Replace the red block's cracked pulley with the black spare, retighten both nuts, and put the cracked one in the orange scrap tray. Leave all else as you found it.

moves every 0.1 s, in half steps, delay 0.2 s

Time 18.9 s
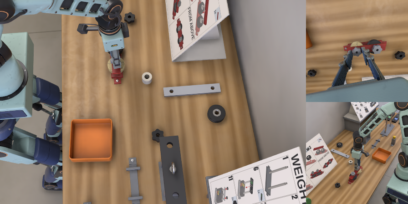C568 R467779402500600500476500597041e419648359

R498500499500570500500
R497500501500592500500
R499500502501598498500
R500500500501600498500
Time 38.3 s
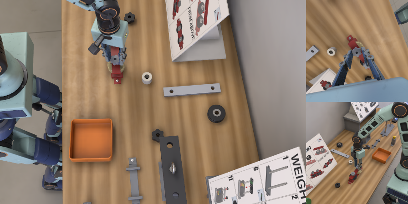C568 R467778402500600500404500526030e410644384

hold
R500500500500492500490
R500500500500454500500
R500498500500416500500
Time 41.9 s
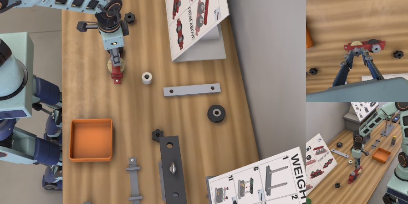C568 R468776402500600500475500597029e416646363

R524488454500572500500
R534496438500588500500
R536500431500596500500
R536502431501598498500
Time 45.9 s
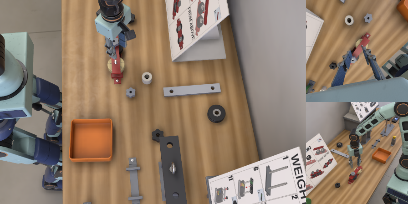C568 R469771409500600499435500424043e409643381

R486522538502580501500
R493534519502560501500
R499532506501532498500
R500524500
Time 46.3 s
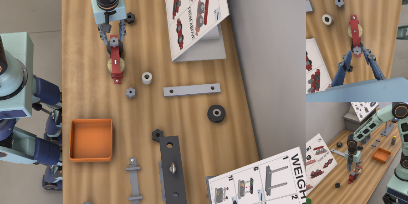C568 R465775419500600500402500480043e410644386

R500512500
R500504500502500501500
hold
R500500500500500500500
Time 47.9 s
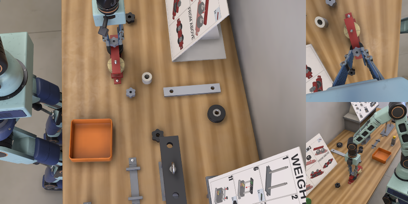C568 R465779420500600500402500482029e414645388

R503498499500398500500
R504498500498398499500
R504498500498396499500
R504498500498398499500
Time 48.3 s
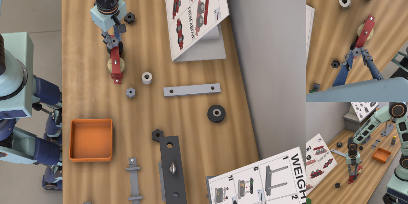C568 R465779419500600500439500421029e415645385

R506498501498398499500
R505498503498396499500
R505498503498398499500
R505496503498396499500e513504480
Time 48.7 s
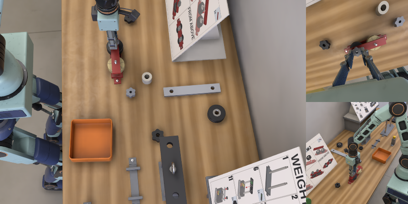C568 R465779419500600500512500401029e417646382

R505496503498396499500
R504496505498398499500
R504496505498398499500
R504496505499398497500
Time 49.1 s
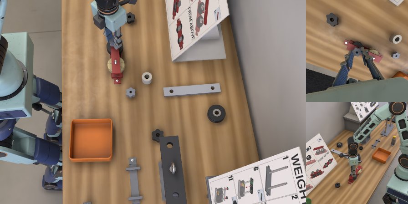C568 R465779419499600500578501438029e420646377

R504496505499398497500
R504496505499398497500
R503494507499396497500e516508470
R503494507499396497500
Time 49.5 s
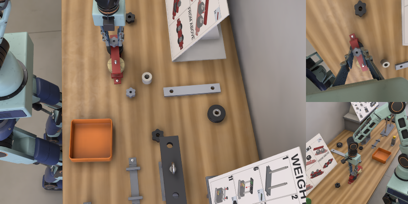C568 R465779419499600500600501510029e422648373

R503494507501398498500
R501494506500398500500
R502494504500398500500
R502494504500398500500
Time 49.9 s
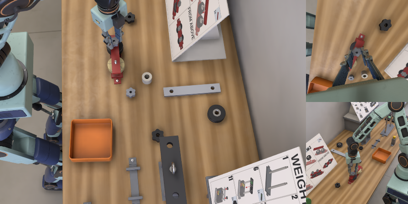C568 R465779419500600499563501577029e427650367

R502492504500398500500
R502492504500396500500
R502492504498402499500
R503492502498440499500
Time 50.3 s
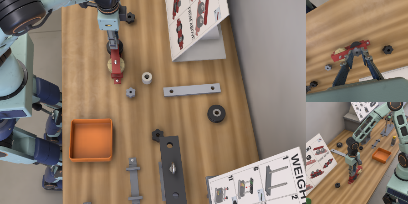C568 R465779419500600500491500600029e432654359

hold
hold
hold
R500500500500500500500
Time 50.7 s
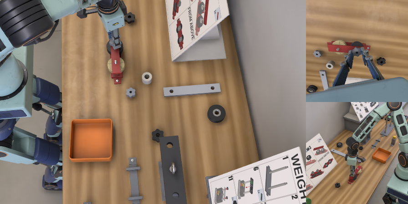C568 R465779419500600500456500590029e435658354

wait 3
R502496501500502500514
R502494501500508500500
R502494501500526500500
R500498500500546500500
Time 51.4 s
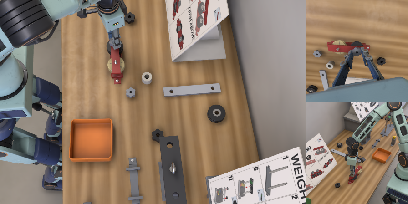C568 R465779420500600500457500590033e435658354

R500500500500570500500
R498500499500590500500
R498500499500598500500
R499500502501600498500
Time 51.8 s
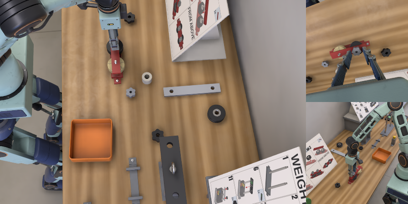C568 R465778419500600500499500600043e432655358

R500500500501602498500
R500500500502602501500
R500500500502598501500
R500500500500598500500
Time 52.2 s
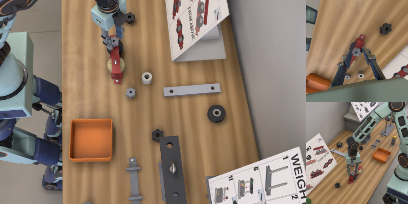C568 R465779419500600500570500572043e426650367

R499500502500600500500
R500500500500600500500
R501500498500602500500
R498500499501600498500
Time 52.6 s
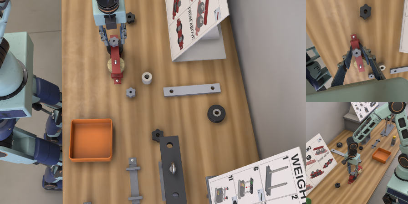C568 R465779420500600500600500504043e422648373

R500500500501600498500
R500502500500600500500
R500502500502600501500
R497500501502600501500
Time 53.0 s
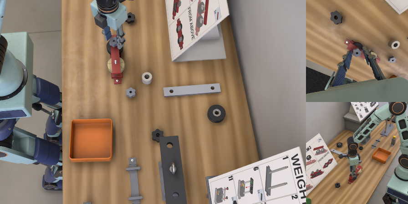C568 R465779419500600500574500433043e419646378

R498500499500602500500
R500500500500600500500
R500500500501598498500
R500500500501598498500e495498508
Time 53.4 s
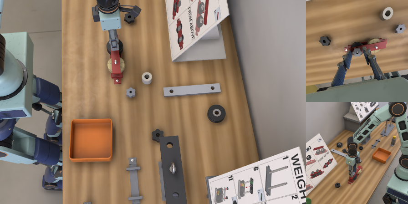C568 R465779419500600500506500400043e417646382

R500500500500600500500
R500502500500600500500
R499500502500600500500
R500500500500598500500
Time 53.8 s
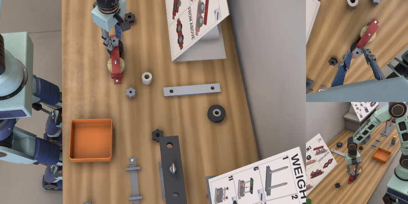C568 R465779419500600500435500424043e416645384

R500500500501602498500
R500500500501594498500
R500500500500556500500
R500500500500518500500
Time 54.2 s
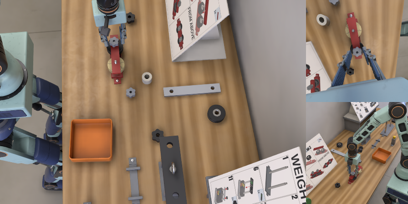C568 R465779420500600500402500482043e414645388

hold
hold
R500500500500500500479
hold
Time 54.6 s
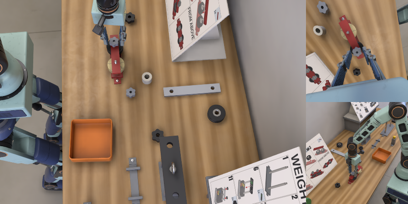C568 R465779419500600500400500507043e413645388

hold
hold
hold
hold
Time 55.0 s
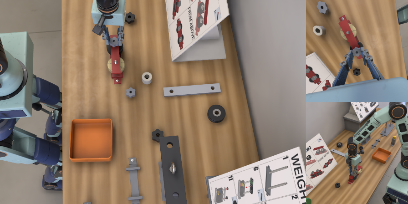C568 R465779420500600500400500507029e413645388

R500500500500476500500
R502500501500432500490
R502500501500404500500
R502500501500398500500
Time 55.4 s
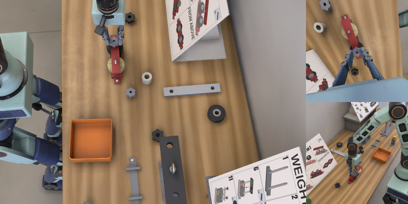C568 R465779420500600500400500492029e414645388

R503500499500396500500
R503500499500394500500
R504498500497392501500e512504481
R503498502498394499500
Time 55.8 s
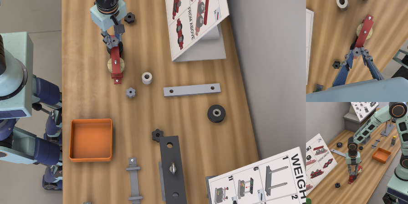C568 R465779419500600500427500431029e415645386

R503498502498394499500
R505498503498392499500
R505498503498396499500
R505498503498394499500
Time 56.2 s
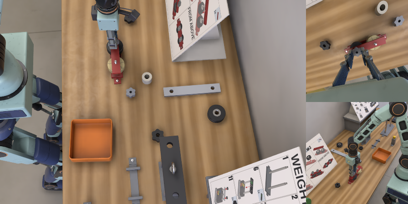C568 R465779419500600501510501401029e417645382

R505498503498394499500
R504496505498394499500
R504496505498394499500e514504478
R504496505499394497500
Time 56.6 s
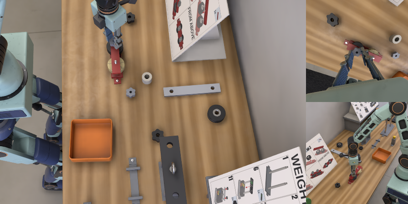C568 R465779419499600500578501438029e419646378

R504496505499392497500
R504496505499392497500
R504496505499394497500
R504496505501396498500
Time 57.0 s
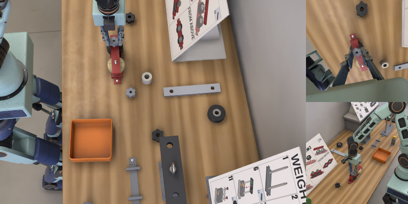C568 R465779419499600500599501515029e422647373

R502494504501392498500e519512465
R502494504501394498500
R502494504500394500500
R502494504500394500500
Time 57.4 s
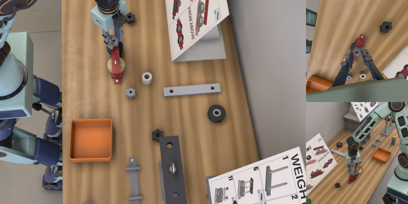C568 R465779419499600500559501581029e426650367

R502494504500396500500
R502494504498394499500
R503492502499420497500
R503492502501464498500
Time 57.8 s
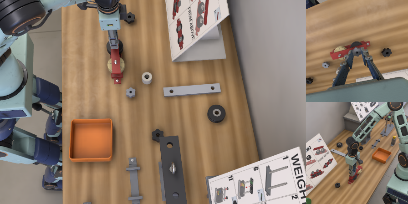C568 R465779419499600500481500598029e432654359

hold
hold
R500500500500500500500
hold
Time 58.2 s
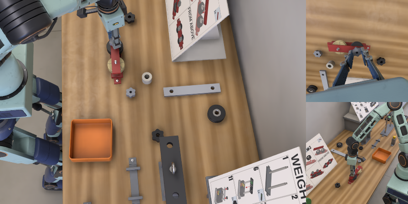C568 R465779419499600500456500590029e434657355

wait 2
R502496501500504500514
R503494502501508498500
R502494501501524498500
R498500499500546500500
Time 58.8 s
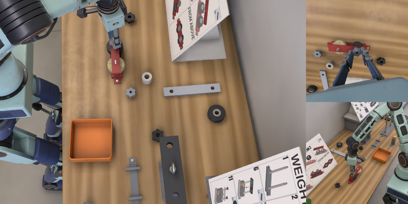C568 R465779419499600500457500590031e434657355

R498502499500572500500
R500500500500590500500
R499500502502600501500
R500500500502600501500
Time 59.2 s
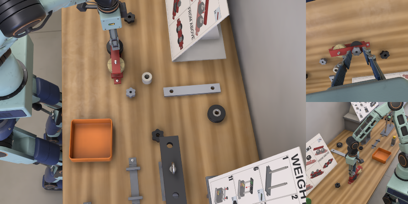C568 R465778419500600500489500599043e431654359

R500500500500600500500
R500500500500600500500
R500500500500600500500
R498500499500598500500
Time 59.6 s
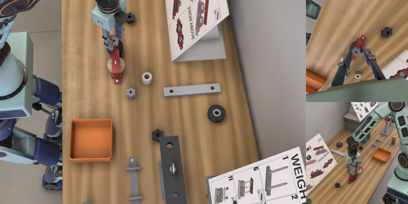C568 R465778419500600500562500579043e426649367

R499500502502600501500
R500500500502600501500
R500500500500600500500
R500500500500602500500
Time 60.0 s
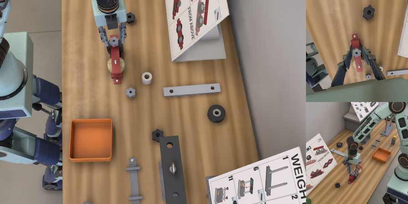C568 R465778420500600500599500513043e422647374

R500500500500602500500
R500502500500598500500
R500500500500600500500
R498500499500600500500
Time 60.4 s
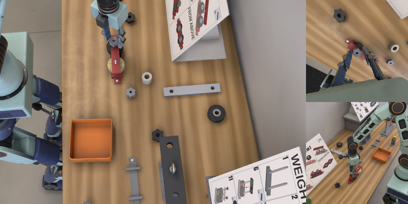C568 R465778420500600500586500448043e419646378

R498500499501600498500
R500502500501600498500
R500500500500600500500
R500500500500600500500
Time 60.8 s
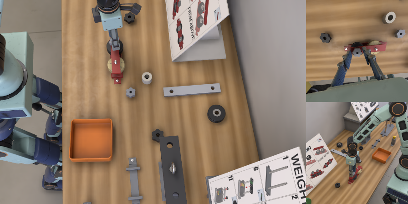C568 R465778419500600500525500403043e417645382

R500500500500600500500
R499500502502600501500e497500505
R500500500501600498500
R500500500500600500500
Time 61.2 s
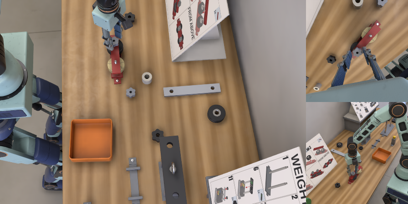C568 R465779419500600500443500418043e415645385

R499500502500600500500
R500502500500594500500
R500502500500558500500
R500500500
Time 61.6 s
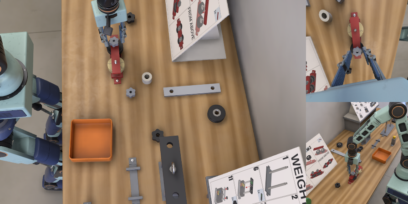C568 R465779420500600500402500481043e414645387

R501500498500502500500
hold
R500500500500500500479
hold
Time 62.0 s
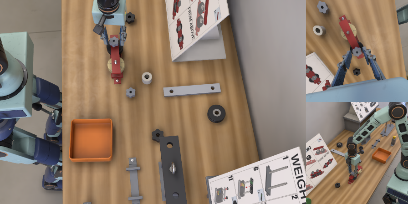C568 R465779420500600500400500507043e414645388

hold
hold
hold
hold
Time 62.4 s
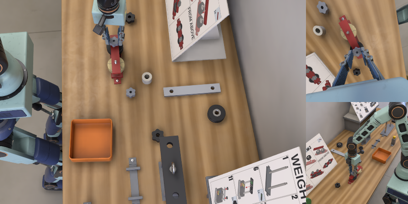C568 R465779420499600500400499507029e414645388

R500500500501492498500
R500500500501454498490
R500500500501414498500
R502498501501398498500
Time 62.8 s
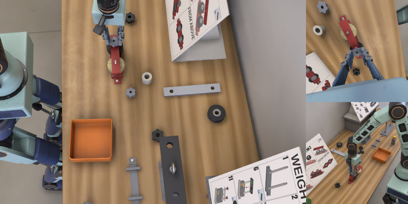C568 R465779420499600500400499506029e414645388

R502498501498398499500
R502498501498396499500
R503498499500396500500
R504498500500394500500
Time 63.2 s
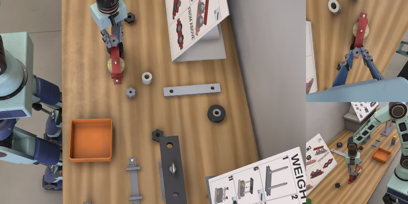C568 R465779419500600500422500438029e415645386

R503498502500394500500e510500480
R503498502500392500500
R503496502498396499500
R505496503498396499500
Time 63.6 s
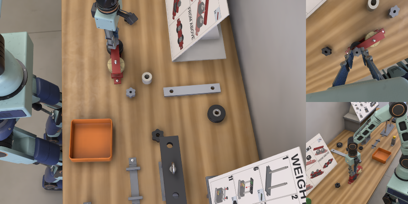C568 R465779419500600500491500400029e416645383

R505496503498396499500
R505496503498396499500
R504496505498394499500
R504496505499394497500e512504477
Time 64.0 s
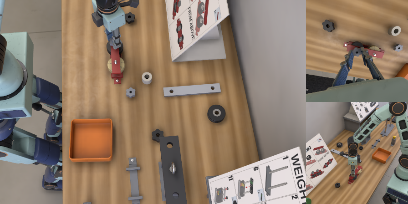C568 R465779419500600500565500424029e418646379

R504496505499392497500
R504496505501394498500
R502494504501394498500
R502494504499394497500
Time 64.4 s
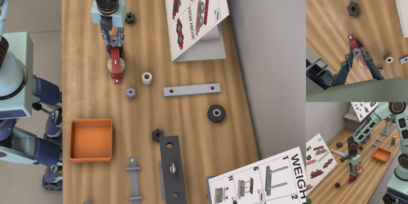C568 R465779419499600500600501494029e421647374

R502494504498394499500
R502494504500394500500
R502494504500394500500
R501494503498396499500
